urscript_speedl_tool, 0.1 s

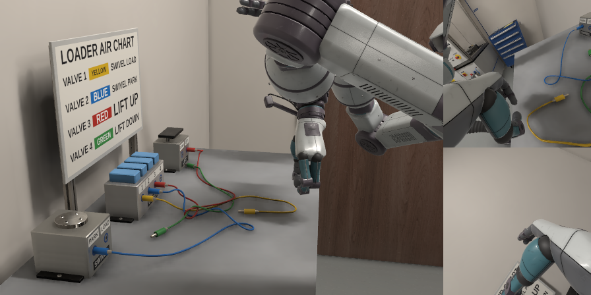R 101 39 1355, -83 -13 -54, -51 -23 83, 119, tips 21 -14 152, 30 130 154, 6 130 155. L 185 432 1057, -8 100 -2, -7 1 100, 9, tips 24 -37 134, 26 -79 135, 9 -54 93. Camera 488, 0 30 96, 100 0 0

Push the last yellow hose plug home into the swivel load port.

speedl(in_tool([0.000, 0.000, 0.000, 0.00, 0.00, 0.00]), a=5) # right
rq_move(0) # right
set_thumb([0.000, 0.000, 0.000]) # right
set_index([0.000, 0.000, 0.000]) # right
set_middle([0.000, 0.000, 0.000]) # right
speedl(in_tool([0.094, -0.003, -0.053, 0.00, 0.00, 0.00]), a=5) # left
rq_move(236) # left
set_thumb([0.000, 0.000, 0.000]) # left
set_index([0.000, 0.000, 0.000]) # left
set_middle([0.000, 0.000, 0.000]) # left
